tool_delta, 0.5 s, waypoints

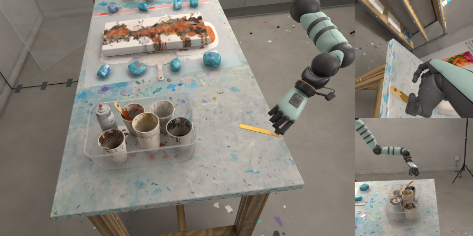R 288 708 575, -40 91 13, -49 -9 -87, 15, tips 16 25 109, 23 66 109, 5 43 74, -11 40 66, -27 38 59. Base. Camera 1637, -4 75 66, 100 6 0

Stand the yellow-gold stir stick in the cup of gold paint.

R515492507501493498500t500500500i500500500m500500500r500500500l500500500 B500500500
